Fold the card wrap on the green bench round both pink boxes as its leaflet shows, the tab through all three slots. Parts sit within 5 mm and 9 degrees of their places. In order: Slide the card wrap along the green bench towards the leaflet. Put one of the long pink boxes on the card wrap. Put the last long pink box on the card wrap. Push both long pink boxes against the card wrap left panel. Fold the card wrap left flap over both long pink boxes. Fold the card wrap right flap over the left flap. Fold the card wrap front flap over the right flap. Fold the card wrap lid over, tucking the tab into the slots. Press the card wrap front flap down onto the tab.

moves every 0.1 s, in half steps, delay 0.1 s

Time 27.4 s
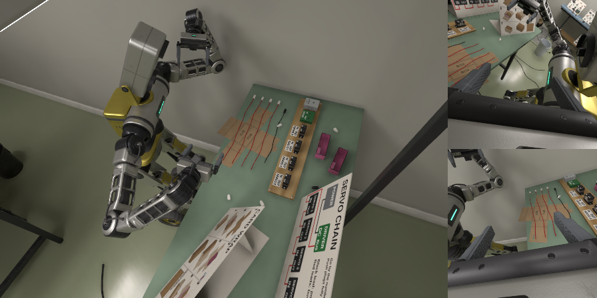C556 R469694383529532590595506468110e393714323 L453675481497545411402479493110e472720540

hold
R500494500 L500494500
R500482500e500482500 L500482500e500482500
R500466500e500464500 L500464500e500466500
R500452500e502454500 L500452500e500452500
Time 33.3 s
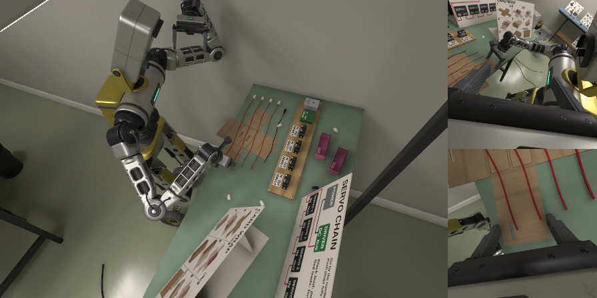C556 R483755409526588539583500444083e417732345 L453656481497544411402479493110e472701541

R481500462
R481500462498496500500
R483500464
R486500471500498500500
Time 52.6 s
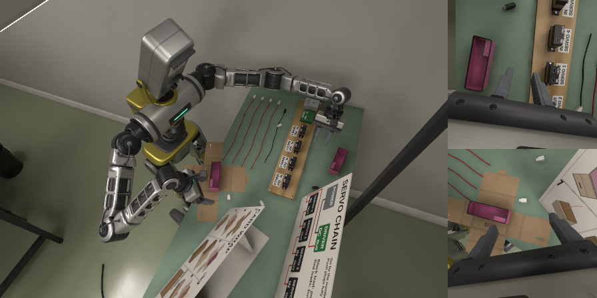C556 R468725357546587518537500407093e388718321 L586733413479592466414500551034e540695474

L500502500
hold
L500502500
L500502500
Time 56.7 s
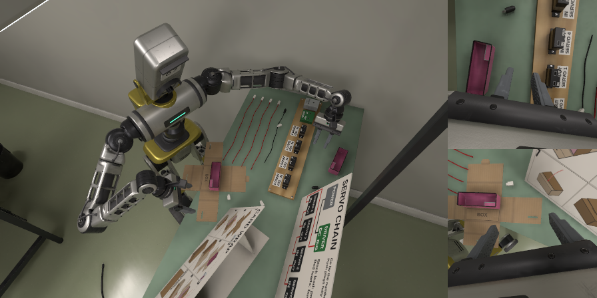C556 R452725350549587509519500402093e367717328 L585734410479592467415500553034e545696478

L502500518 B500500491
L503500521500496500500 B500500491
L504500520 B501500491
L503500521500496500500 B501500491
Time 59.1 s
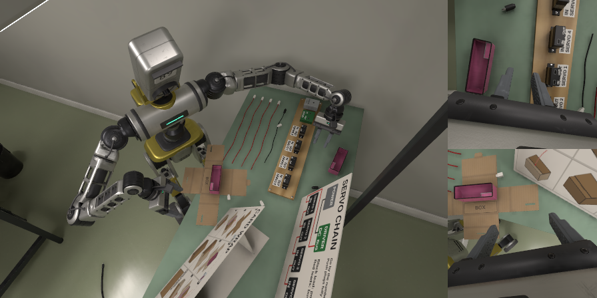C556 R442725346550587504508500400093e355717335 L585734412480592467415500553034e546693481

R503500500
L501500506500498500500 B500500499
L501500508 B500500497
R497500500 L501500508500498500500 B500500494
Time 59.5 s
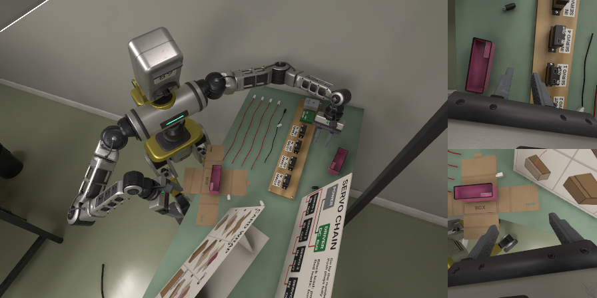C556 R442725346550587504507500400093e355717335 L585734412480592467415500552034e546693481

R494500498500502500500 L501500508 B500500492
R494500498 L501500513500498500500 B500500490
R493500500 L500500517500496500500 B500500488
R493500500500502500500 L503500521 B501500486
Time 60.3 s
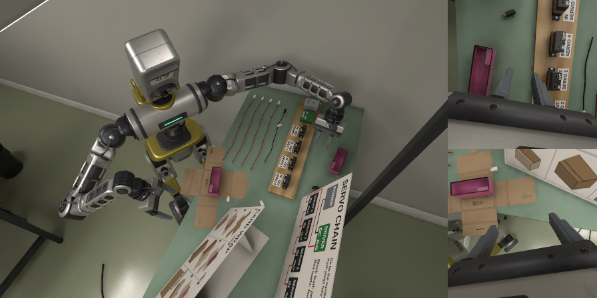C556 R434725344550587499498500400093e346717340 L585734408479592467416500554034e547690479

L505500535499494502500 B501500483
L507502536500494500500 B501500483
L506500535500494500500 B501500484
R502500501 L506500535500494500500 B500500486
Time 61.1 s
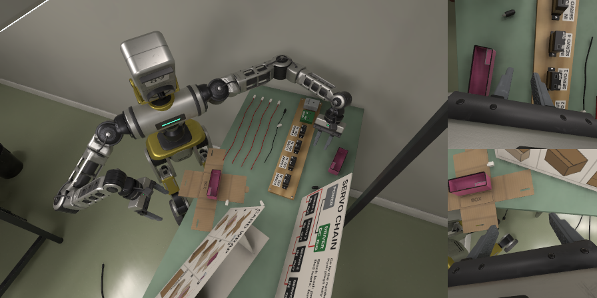C556 R427725343550587495489500401093e338717347 L585734409479592467416500554034e547683479

R507500499500498500500 L503500517500496500500 B500500497
R507500499500498500500 L503500517 B500500498
L503500517502498501500 B500500496
R500500500 L502500514502498501500 B500500494
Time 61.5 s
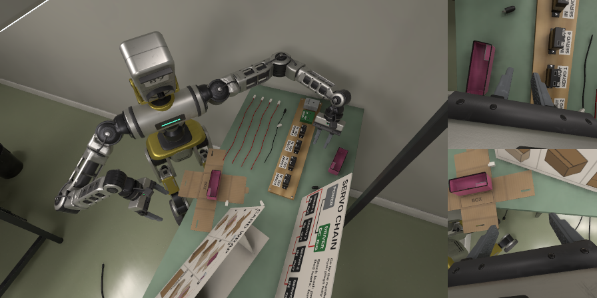C556 R427725343550587495490500400093e339717347 L585734411480592467415500553034e546681481

R497500501 L501500507500498500500 B500500495
R499500502 L500500504
R504500500 L502500505500498500500
R504500500500498500500 L501500507
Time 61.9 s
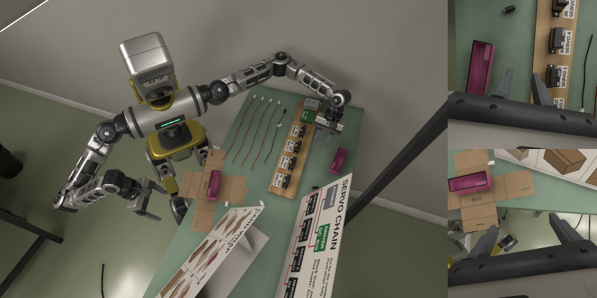C556 R426725343550587494489500401093e338717348 L585734411480592467415500553034e546680480

R504500500 L501500507
hold
hold
hold
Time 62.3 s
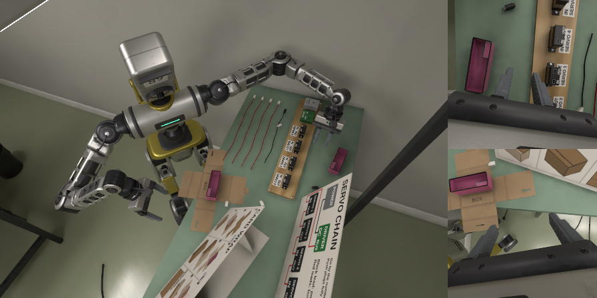C556 R427725343550587495490500401093e339717347 L585734412480592467415500552034e545679481

L519506491
L543512483
L564518472
L572520469
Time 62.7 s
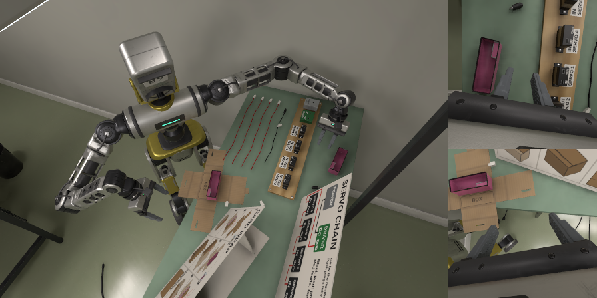C556 R427725343550587495490500401093e339717347 L591735410480592467415500552034e548682477

L562518471
L547516480
L527508490
L509502495
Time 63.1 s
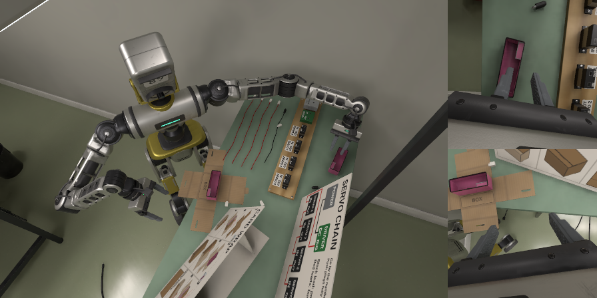C556 R427725343550587495490500401093e339717347 L603739404479592467415499552034e552692460

hold
hold
L502500501500502500500
hold
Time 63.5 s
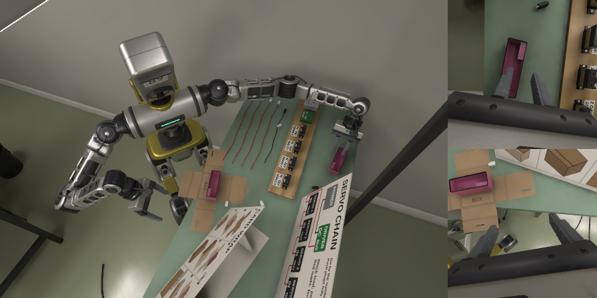C556 R427725343550587495490500401093e339717347 L604739404479592467415500552034e552693459

L499508497
L496524494
L495536491498500499500
L496538494
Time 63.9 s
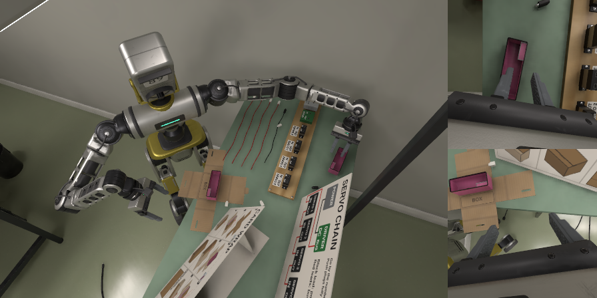C556 R427725343550587495490500401093e339717347 L603742403479592467415500553034e553693458

L499534497
L499530497
L500522500
hold
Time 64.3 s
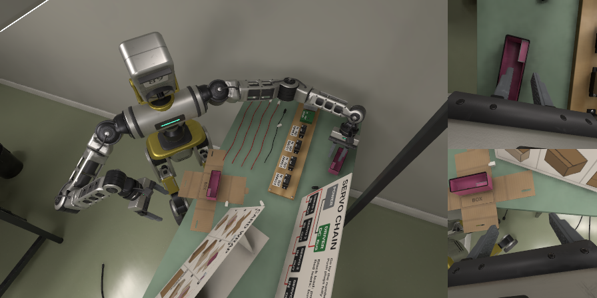C556 R427725343550587495490500401093e339717347 L603749403479592466415500553034e552695458

hold
L498500499500500500466
hold
L500500500
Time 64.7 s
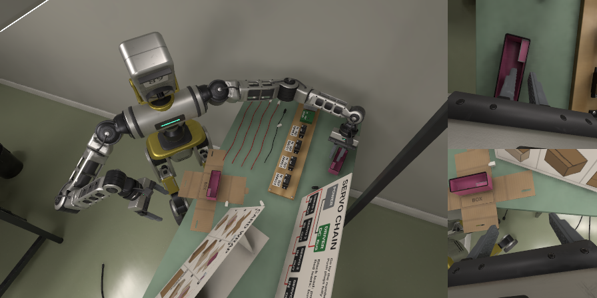C556 R427725343550587495490500401093e339717347 L603750403479592466415501553007e552696458

hold
L500494500
L500470500
L500442500
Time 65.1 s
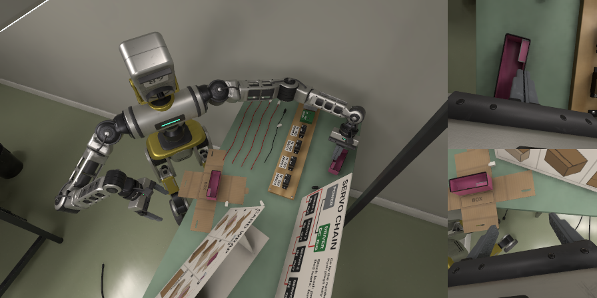C556 R427725343550587495490500401093e339717347 L603749403479592466415500553001e552696458

L494416499
L481406498
L450430494
L417466493500502500500
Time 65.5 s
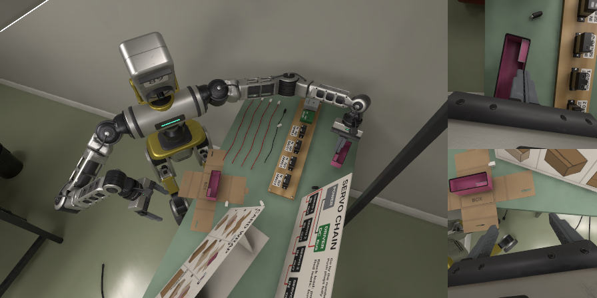C556 R427725343550587495490500401093e339717347 L600732402480592466415501553001e552691460

L396490492
L388498490
L384502488501502503500
L386502489
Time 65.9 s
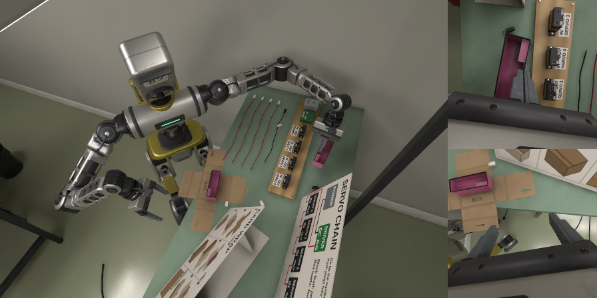C556 R427725343550587495490500401093e339717347 L578729400480592467416501554001e548683476

L387502487499502502500e481478537
L387500487e482482529
L388500486499502502500
L387502487
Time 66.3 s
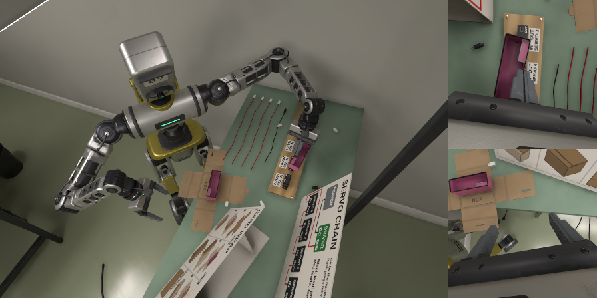C556 R427725343550587495490500401093e339717348 L554729398479592467416501555001e544677484

L389500484499502502500
L390500480499504502500
L392500476
L392500472
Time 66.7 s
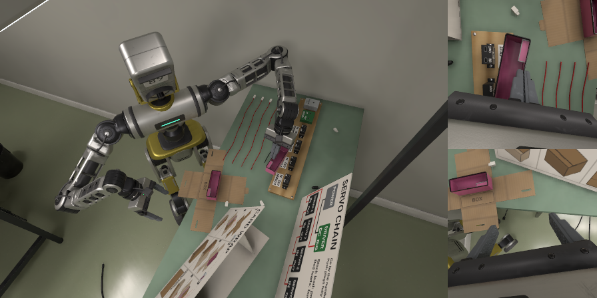C556 R427725343550587495490500401093e339717347 L530729394478592468417500556001e543676484

L393500468500502500500
L396500463
L397500457499502502500
L399500451499502502500e525578370
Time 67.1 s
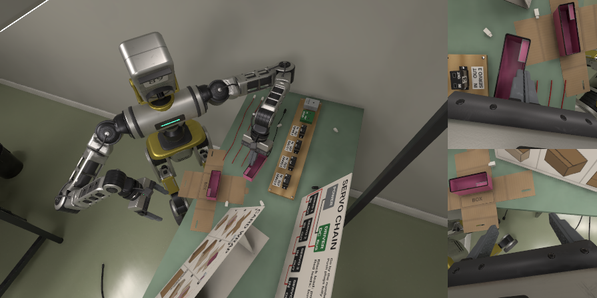C556 R427725343550587495490500401093e339717347 L508730387478592468418500557001e550686472

L403498444e510570350
L404498440500502500500
L407500439
L409500440499502502500
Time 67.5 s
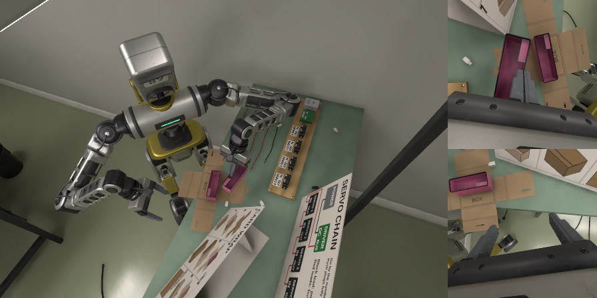C556 R427725343550587495490500401093e339717347 L487729375477592468419500559001e552701441

L421500446497502501500
L440500459
L466498478500502500500
L488498492
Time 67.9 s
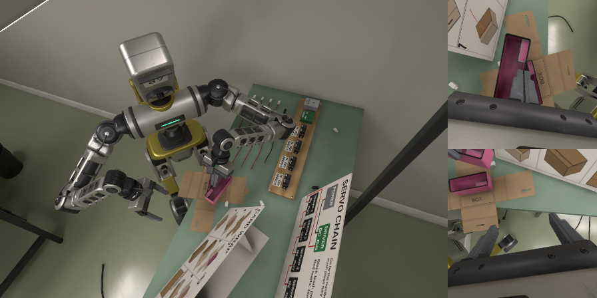C556 R427725343550587495490500401093e339718347 L472730365477592468420500559001e544707416

hold
hold
hold
B500500507
B500500519
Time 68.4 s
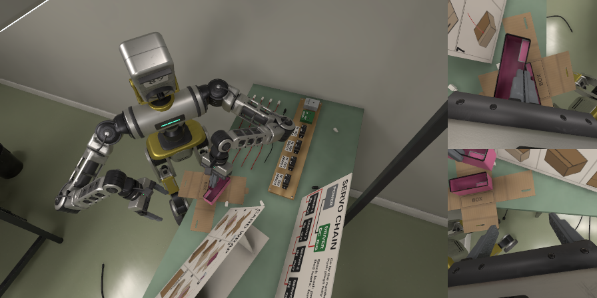C556 R427725343550587495490500401093e339718347 L472729364477592468420500560001e542707414

B500500535
R502500501 L502500501 B500500548
L502500501500498500500 B500500559
R502500501 L501500503 B500500567
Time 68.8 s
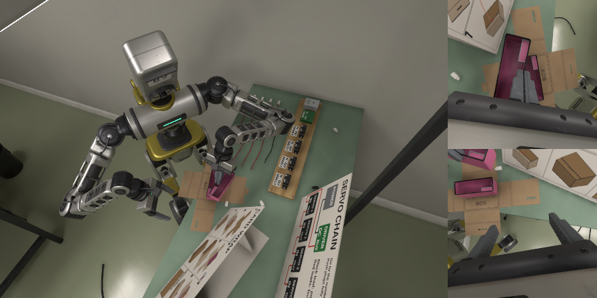C556 R433725344550586499497500400093e348718340 L477729368479592467416500554001e544707425

B500500572
L502500501 B500500574
B500500572
B500500566
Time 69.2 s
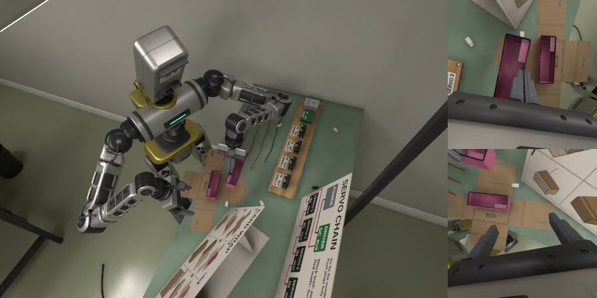C556 R455725349549587510520500402093e370718326 L491730382487592463405500533001e544707451

B500500558
B500500547
L499500498 B500500534
B500500519
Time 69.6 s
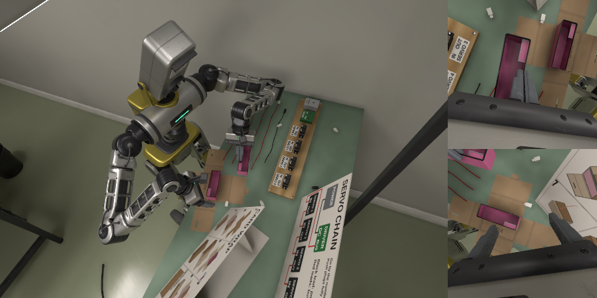C556 R470725355546587518537500407093e390718319 L500729395494592461401500516001e539707472

R499500498
L499500498 B500500501
R499500498 B500500502
B500500504
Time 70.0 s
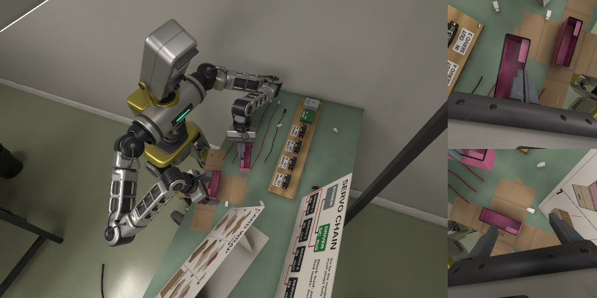C556 R472725357546587520540500408093e394718318 L501730397495592461401500512001e538707476

B500500505
B500500506
B500500508
B500500509
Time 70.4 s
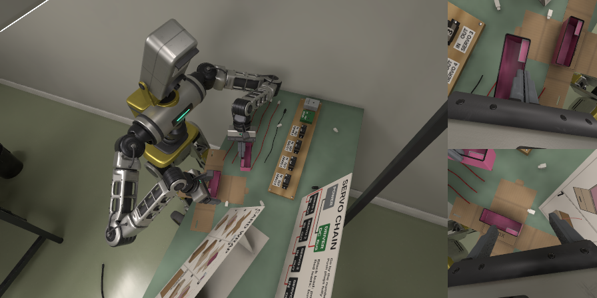C556 R473725357546587521541500409093e395718317 L501730398496592461401500511001e538707477

B500500510
B500500511
B500500512
B500500513
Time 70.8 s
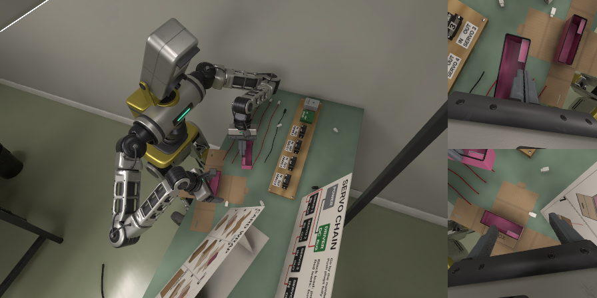C556 R475725359545587522544500410093e399718316 L502730401497592461400500508001e536707481

B500500514
B500500514
B500500515
B500500516
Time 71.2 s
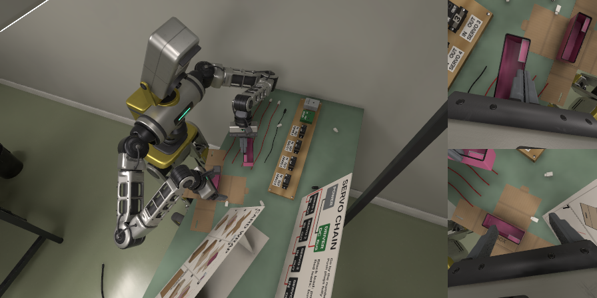C556 R479725361544587524548500412093e404718316 L504730404499592461400500504001e534707485

B500500517
B500500517
B500500518
B500500518
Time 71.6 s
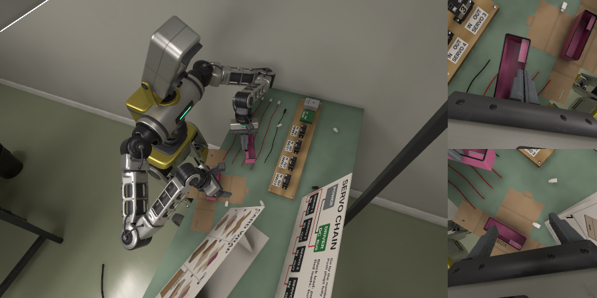C556 R482725364543587526552500414093e410718315 L505730408501592461400500499001e532707491

B500500518
B500500518
B500500518
B500500518
